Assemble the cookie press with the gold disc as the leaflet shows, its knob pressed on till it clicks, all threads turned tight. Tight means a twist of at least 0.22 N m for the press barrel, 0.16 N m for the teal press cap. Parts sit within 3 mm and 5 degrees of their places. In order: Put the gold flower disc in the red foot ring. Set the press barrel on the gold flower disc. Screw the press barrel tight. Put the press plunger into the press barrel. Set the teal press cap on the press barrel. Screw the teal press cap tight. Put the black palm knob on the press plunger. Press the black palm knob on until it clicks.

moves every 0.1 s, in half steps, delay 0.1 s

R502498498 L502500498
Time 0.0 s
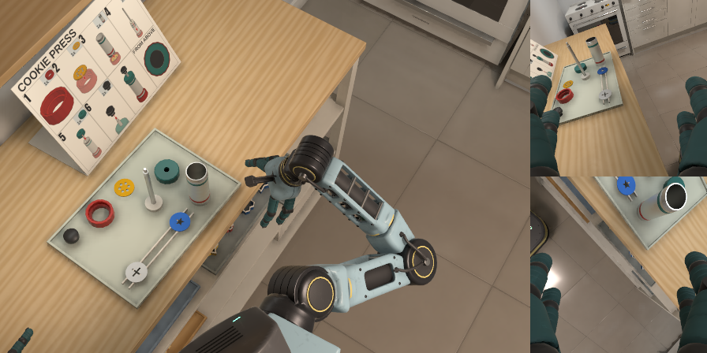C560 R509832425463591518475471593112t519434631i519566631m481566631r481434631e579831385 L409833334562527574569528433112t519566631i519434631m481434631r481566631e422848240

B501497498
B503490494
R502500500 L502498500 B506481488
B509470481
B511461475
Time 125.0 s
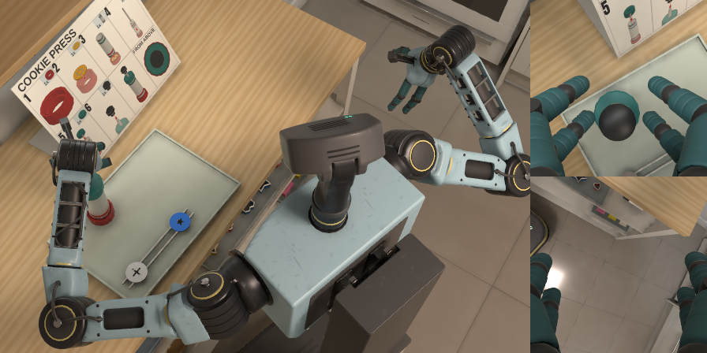C560 R587832497472591530510471595112t519434631i519566631m481566631r481434631e638831435 L409841445480587544591500541050t519533631i519467631m481468631r481532631e422818349

L510458501
L527458506
L541472511
L547490514
L541502513
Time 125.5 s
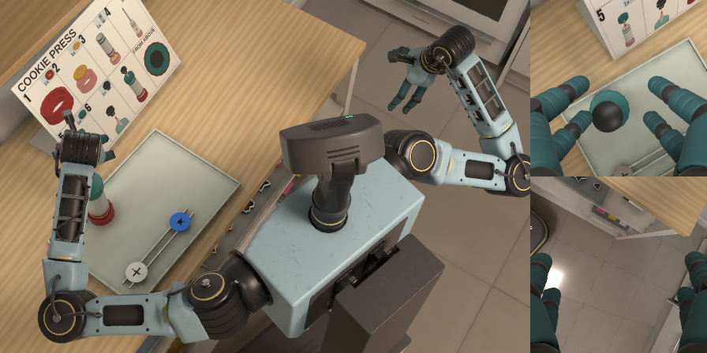C560 R587832497472591530510471595112t519434631i519566631m481566631r481434631e638831435 L413834447480587544591500541050t519533631i519467631m481467631r481532631e421817352

hold
hold
hold
L502500498
hold
hold
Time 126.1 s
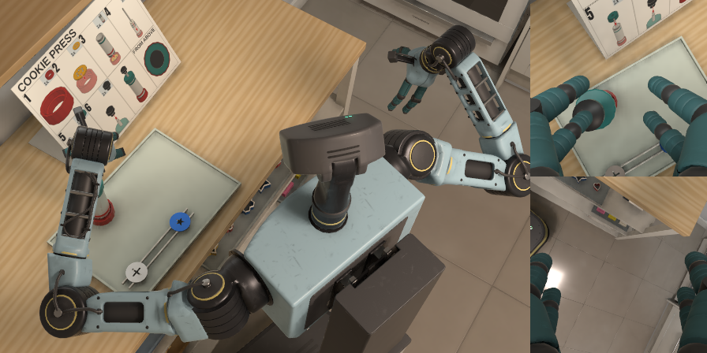C560 R587832497472591530510471595112t519434631i519566631m481566631r481434631e638831435 L417835448480587544591500541050t519533631i519467631m481467631r481532631e422817354

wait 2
L500502498
L500504498
L500508498
L502508498
L502508496
L502510496
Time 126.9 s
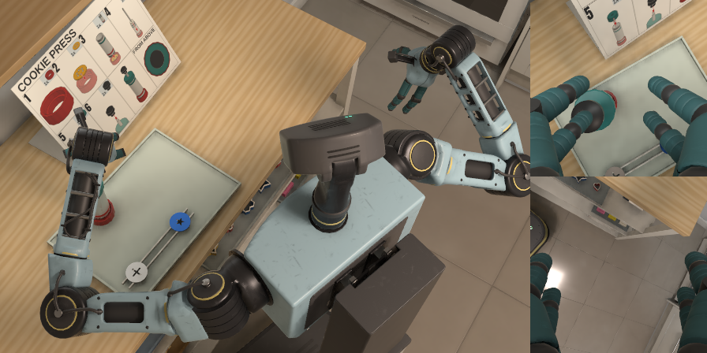C560 R587832497472591530510471595112t519434631i519566631m481566631r481434631e638831435 L417836448480587544591500541050t519533631i519467631m481466631r481532631e422818353

L500512498
L500512498
L500514498m500501501
L500516498
hold
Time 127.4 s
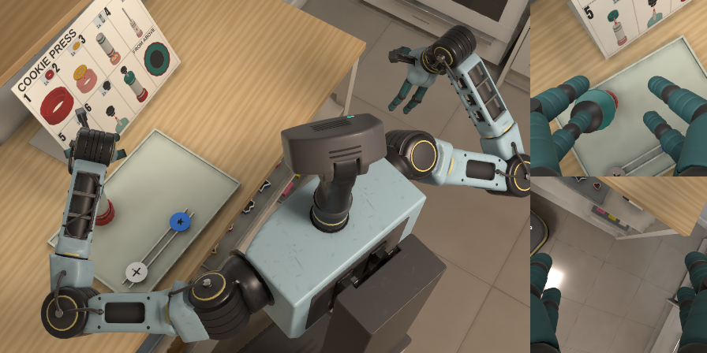C560 R587832497472591530510471595112t519434631i519566631m481566631r481434631e638831435 L417837448479587544591502541050t519533631i519467631m481466630r481532631e422818353

L498518498
L498520498m500502502
hold
L498500498500500498500m500503502
hold
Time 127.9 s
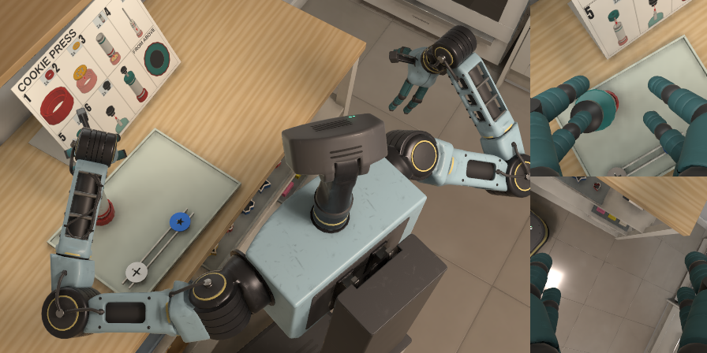C560 R588832497472591530510471595112t519434631i519566631m481566631r481434631e638831435 L417837448478587544591503541050t519533631i519467631m481466631r481532631e422818354

hold
hold
hold
hold
L507488489502500496500t500505500i500495500m500495500r500506500
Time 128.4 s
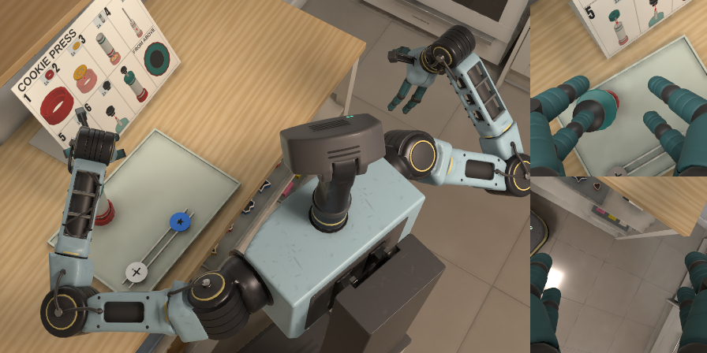C560 R587832497472591530510471595112t519434631i519566631m481566631r481434631e638831435 L417836448479587544591502541050t519533631i519467631m481468632r481532631e422818354

L514474479m500494500
L527464462504500496500m500494499
L539460444
L549462434m500499499
L552464429500502498500
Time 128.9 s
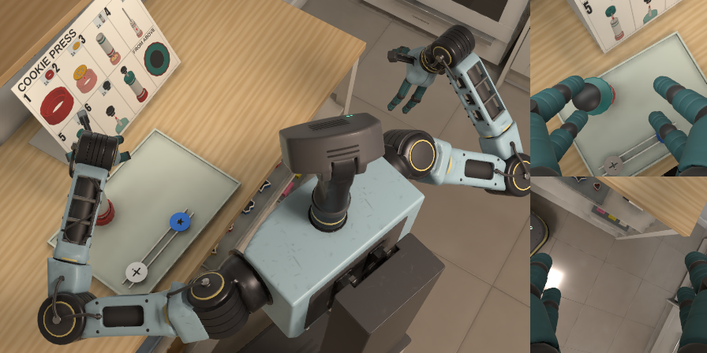C560 R587832497472591530510471595112t519434631i519566631m481566631r481434631e638831435 L422831441480587545591500541059t519538631i519462631m481462631r481538631e421816348

L548468432500502496500
L541474440
L529482459
L516490477
hold
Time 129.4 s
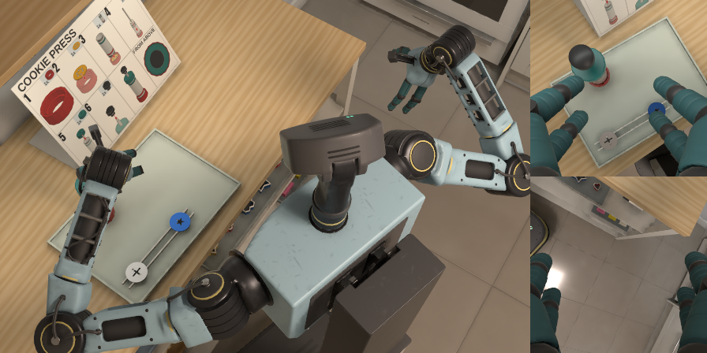C560 R587832497472591530510471595112t519434631i519566631m481566631r481434631e638831435 L429826431482587546592498540059t519538631i519462631m481462631r481538631e421814341

L504498496
hold
hold
hold
hold
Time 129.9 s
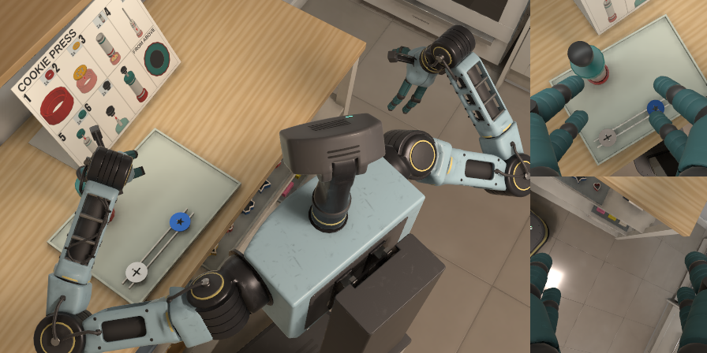C560 R587832497472591530510471595112t519434631i519566631m481566631r481434631e638831435 L429826431482587545592498540059t519538631i519462631m481462631r481538631e421814341

hold
hold
hold
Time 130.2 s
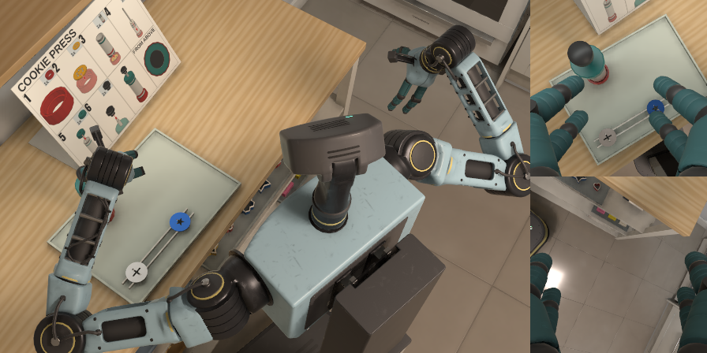C560 R587832497472591530510471595112t519434631i519566631m481566631r481434631e638831435 L430826431482587545592498540059t519538631i519462631m481462631r481538631e421814341

hold
hold
hold
hold
hold
hold
L502498496
done
